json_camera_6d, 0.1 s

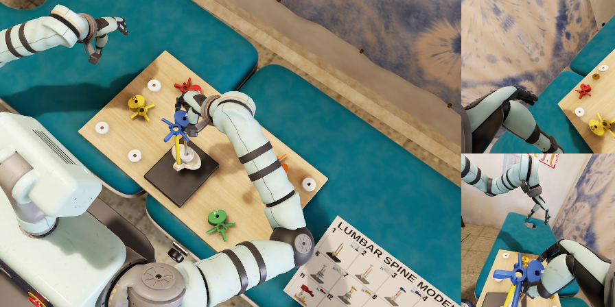R -110 -78 1443, -41 47 78, -36 -87 34, 26, tips 13 13 105, 13 64 106, 5 38 55. L -289 -263 1539, -4 38 92, -62 71 -33, 81, tips 13 10 103, 18 -89 104, 3 -89 105. Camera 2339, 4 -38 -92
{"right": {"position": [-0.110, -0.078, 1.443], "rotation": [-0.839, 0.145, -0.524, -0.362, -0.868, 0.339], "gripper": 0.026, "thumb": [0.013, 0.013, 0.105], "index": [0.013, 0.064, 0.106], "middle": [0.005, 0.038, 0.055]}, "left": {"position": [-0.289, -0.263, 1.539], "rotation": [0.784, 0.585, -0.208, -0.620, 0.714, -0.325], "gripper": 0.081, "thumb": [0.013, 0.010, 0.103], "index": [0.018, -0.089, 0.104], "middle": [0.003, -0.089, 0.105]}}

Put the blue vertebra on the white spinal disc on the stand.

{"right": {"position": [-0.110, -0.074, 1.451], "rotation": [-0.839, 0.144, -0.524, -0.361, -0.869, 0.339], "gripper": 0.011, "thumb": [0.012, 0.018, 0.104], "index": [0.013, 0.059, 0.105], "middle": [0.005, 0.037, 0.056]}, "left": {"position": [-0.289, -0.263, 1.539], "rotation": [0.784, 0.585, -0.208, -0.620, 0.715, -0.325], "gripper": 0.081, "thumb": [0.013, 0.010, 0.103], "index": [0.018, -0.089, 0.104], "middle": [0.003, -0.089, 0.105]}}
